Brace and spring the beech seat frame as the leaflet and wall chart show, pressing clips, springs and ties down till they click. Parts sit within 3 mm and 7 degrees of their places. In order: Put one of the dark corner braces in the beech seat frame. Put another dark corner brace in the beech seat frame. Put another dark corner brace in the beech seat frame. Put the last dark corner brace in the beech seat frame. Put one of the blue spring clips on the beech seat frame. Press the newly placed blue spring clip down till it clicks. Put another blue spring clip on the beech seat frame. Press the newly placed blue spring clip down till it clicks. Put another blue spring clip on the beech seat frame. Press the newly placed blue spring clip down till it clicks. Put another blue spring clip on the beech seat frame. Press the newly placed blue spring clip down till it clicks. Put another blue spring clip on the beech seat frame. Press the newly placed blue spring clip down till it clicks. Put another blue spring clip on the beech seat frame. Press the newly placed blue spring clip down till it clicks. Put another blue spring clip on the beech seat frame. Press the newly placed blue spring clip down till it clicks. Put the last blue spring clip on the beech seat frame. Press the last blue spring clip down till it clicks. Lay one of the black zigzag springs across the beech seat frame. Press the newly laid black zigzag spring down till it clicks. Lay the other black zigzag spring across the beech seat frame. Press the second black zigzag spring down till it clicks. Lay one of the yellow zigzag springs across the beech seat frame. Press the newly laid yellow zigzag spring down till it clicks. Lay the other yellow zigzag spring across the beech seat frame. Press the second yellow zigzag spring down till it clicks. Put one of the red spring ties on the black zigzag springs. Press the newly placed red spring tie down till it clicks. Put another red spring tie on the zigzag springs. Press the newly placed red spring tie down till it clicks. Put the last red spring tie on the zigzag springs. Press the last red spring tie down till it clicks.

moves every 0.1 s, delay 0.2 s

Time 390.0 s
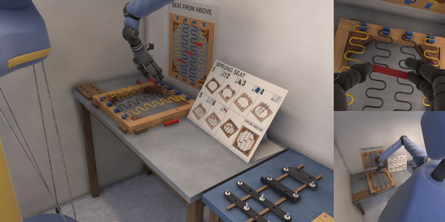C527 R481643614535591523567494426065t500456676i515539678m485547678e532512543

R491517490
R496512496
hold
hold
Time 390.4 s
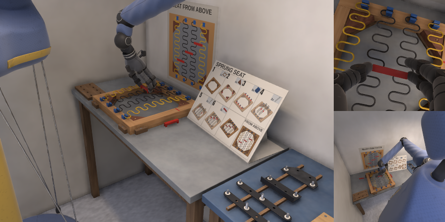C527 R476649608534591524570493429065t500456676i515539678m485547678e531518543

hold
hold
R498503500
R498507500500499500500
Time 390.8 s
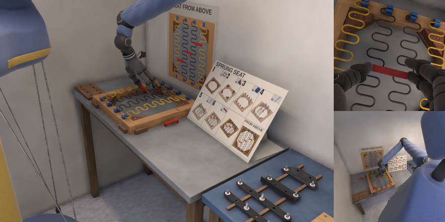C527 R476649608533591524570493429065t500456676i515539678m485547678e531518542

R498508500
R499506499t500504500m500493500
R499503499t500501500m500498500
R498500500t500499500i500501500m500501500
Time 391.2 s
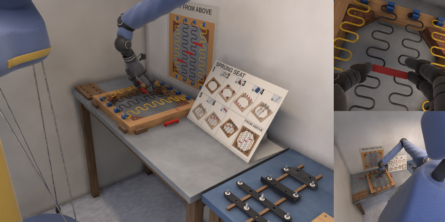C527 R476653608533591524571493430065t500456676i515539678m485547678e531520542

Rt500498500i500503500m500502500
Rt500497500i500504500m500503500
Rt500496500i500505500m500504500
Ri500505500m500503500
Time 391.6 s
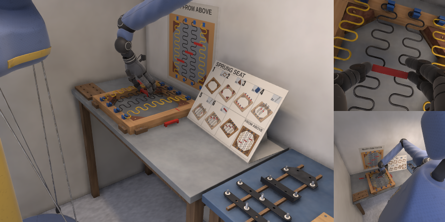C527 R476653608533591524571493430070t500453677i515541677m485549678e531521542

Ri500506500m500499500
hold
hold
R499491500
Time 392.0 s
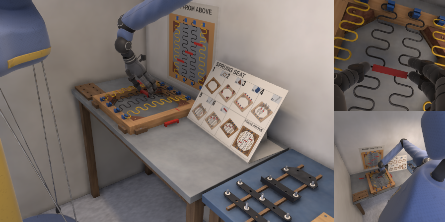C527 R476653608533591524571493430076t500450677i515547677m485550678e531521542

R499484500500503501500t500504500i500496501m500496500
R500486500502511505500t500512500i500488501m500488500
R501493500504521509500t500512500m500488500e505496485
R502497501504529512500t500512500i500488500m500488500e506499484
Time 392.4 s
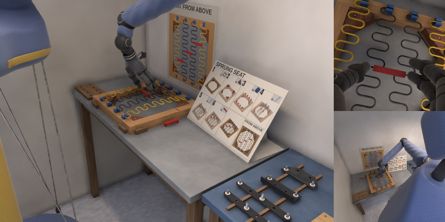C527 R476649608532592523566496425068t500455677i515544678m485545678e532518540

R503498503504533514500t500511500i500488500m500487500
R503499502504534514500t500503499i500497499m500498499e505502480
R503498502503534513500t500506499i500495499m500495499
R503498503502535512500t500501500i500499500m500499500
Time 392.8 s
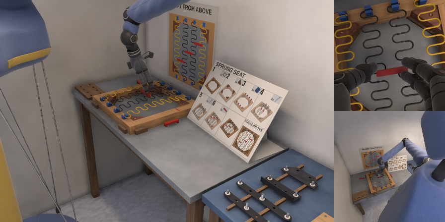C527 R477649609523596516523511403041t500468676i515531678m485532678e534518534

R503498502501535512500t500504500i500496500m500496500
R503498502500536511500t500501500i500498500e502502490
R503498502499536510500t500501500m500499500
R503498503498536509500t500504499i500497499m500497499
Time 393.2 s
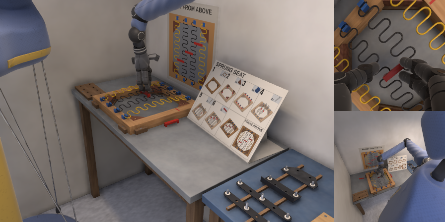C527 R479649609514599510475513404037t500470676i515529678m485530678e534519531

R503498502498535509500t500501500i500499500m500499500e500504494
R502499501497531507500t500503500i500497500m500497500
R502498501498524505500t500498501i500501501m500500501
R500498501499513503500
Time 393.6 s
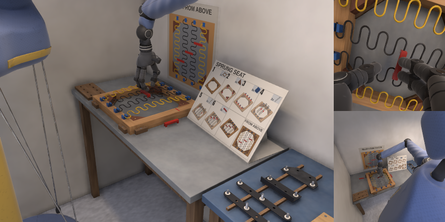C527 R481649610503600502425503434032t500473676i515527678m485528678e535520529

R500499500499504501500
hold
hold
R498502500
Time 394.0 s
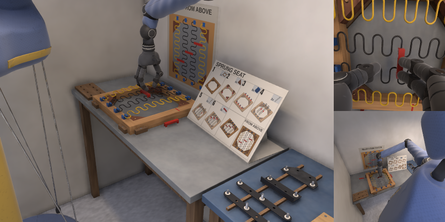C527 R481649610500600500417500444034t500471677i515527678m485528678e535521528

R499505500
R499506500
R499506500
R499506499
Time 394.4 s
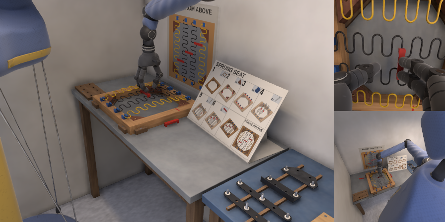C527 R481651611500600500417500444034t500471677i515527678m485528678e534522528

R499508499
hold
R500506500501500499500
R500500500i500502501
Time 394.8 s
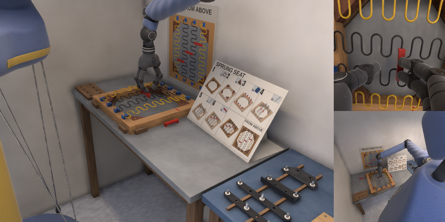C527 R481652610499600499418499443033t500471677i515526677m485527677e534523529

R500494500
R499494499i500501501
R498495499
hold
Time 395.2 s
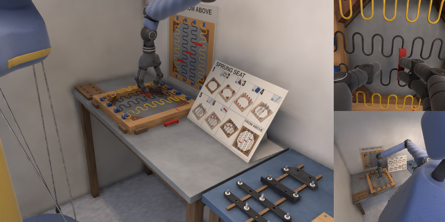C527 R481651611500600500418500443035t500471677i515528678m485528678e535522528

Ri500499500
R499497500t500496500i500503500m500504500
R499488499t500487500i500512500m500512500e501493498
R500479496t500480500i500520500m500520500e503487493
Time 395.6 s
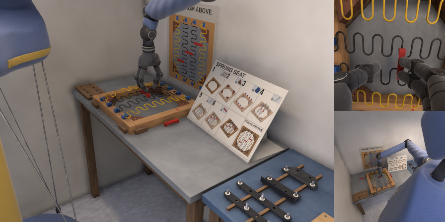C527 R481650610500600500418500443035t500471677i515528679m485528678e535522528

R506478485500499500500t500481500i500519500m500519500
R514482471500498500500
R522490457500497500500
R528496448500496500500
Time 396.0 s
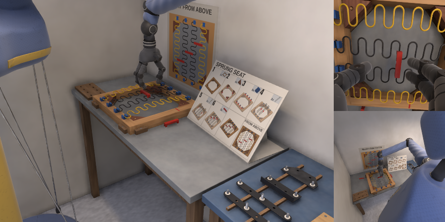C527 R483643606500600500418500443074t500451677i515547679m485547679e536517524

R530499443499496500500e503493433
R530500442499495500500e499492433
R529502444500495500500e495495431
R528507446500496500500e492498434
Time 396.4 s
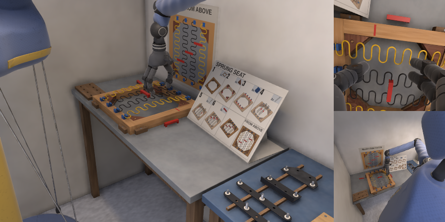C527 R497641580500600500422500437080t500448677i515550679m485551678e538513491

R523517455500497499500
R516526469500498499500
R509534482
R504538491499499500500
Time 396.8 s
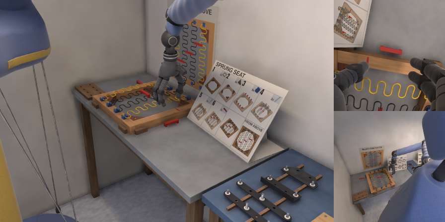C527 R507649561500600501426501433081t500448677i515550679m485551678e535514469

R501532497
R499523499
R498511499
hold
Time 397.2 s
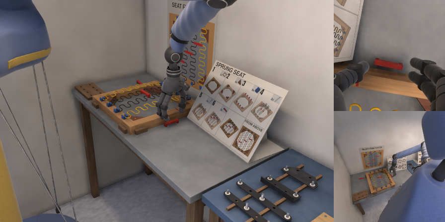C527 R509662559500600499426499432081t500448677i515550679m485551678e535519471

hold
hold
hold
hold
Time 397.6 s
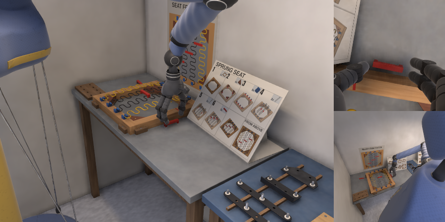C527 R509664558500600500426500432081t500448677i515550679m485551678e535520471

R499499501
hold
hold
hold
R499504501e501499503
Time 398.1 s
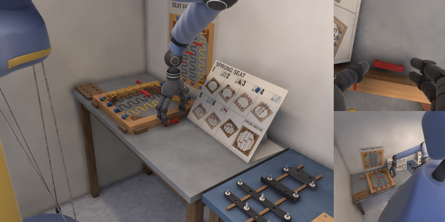C527 R509664559500600500426500432081t500448677i515550679m485551678e535520471

R499509502
R499511502500501500500
R498510501
R499508501
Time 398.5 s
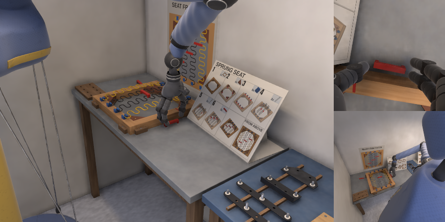C527 R509668559500600500426500433081t500448677i515550679m485551678e535521474

R498508500
R498505499
hold
hold
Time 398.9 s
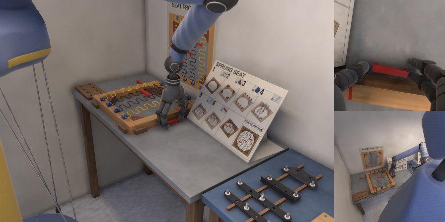C527 R509672559500600500426500433081t500448677i515550679m485551678e535523475

Rt500504500i500496500m500496500
Rt500505500m500495500
Rt500505500i500495500
Rt500505500i500495500m500495500
Rt500502500i500498500m500498500
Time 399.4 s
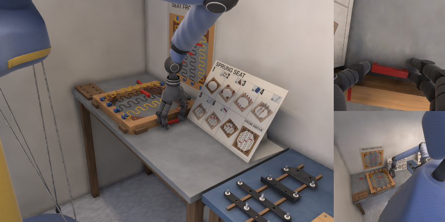C527 R509672559500600500426500433074t500451677i515548679m485547678e535523475

Rt500505499i500497499m500496499
Rt500506499i500497499m500495499
hold
Rt500506499i500497499m500493499
Ri500497500
Rm500492499
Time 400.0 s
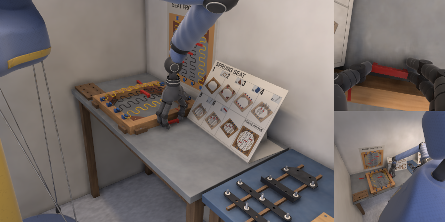C527 R509672559500600500426500433066t500455676i515540677m485546678e535523475

hold
hold
hold
R498498499
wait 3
R499489500
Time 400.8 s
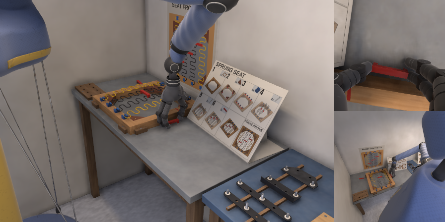C527 R509672559500600500426500433065t500455676i515540678m485546678e535523475

R499477500
R498463501500502500500
R497453504500506500500
R495452514500516500500e502483499
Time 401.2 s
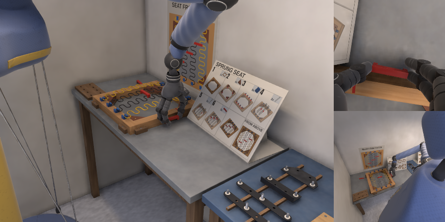C527 R509665559500600500425500433065t500455676i515540678m485546678e535521473

R493460524499527500500
R491475533499535500500
R490488535499539501500
R489495537499541501500
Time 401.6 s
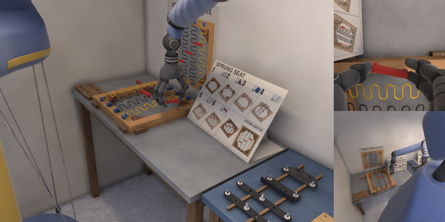C527 R507647569501600501406501465065t500455676i515540678m485546678e536515476

R489497537500542500500e503505540
R489498537500543500500e502505539
R489498537500542500500e501506537
R489499534500539500500e500507533
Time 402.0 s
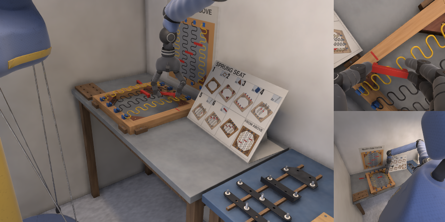C527 R503646585500600500404500527065t500455676i515540678m485546678e538517493

R490500531500535500500
R494506521501524500500
R496511511501513500500
R498509502
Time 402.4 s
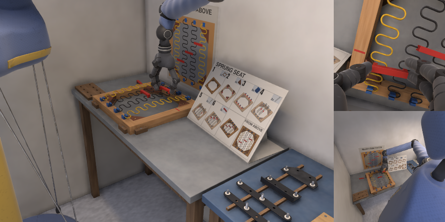C527 R500648598500600500429500570065t500455676i515540678m485546678e538520506

hold
hold
R498498500
R498499500
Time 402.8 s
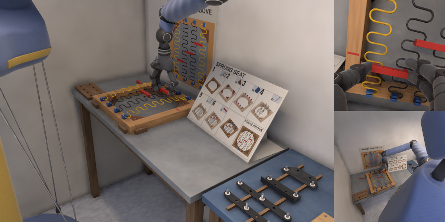C527 R499650599500600500431500573065t500455676i515540678m485546678e537522507

R498503500500501500500
R497508499500502500500
R497509499
R498508500t500504500m500493499
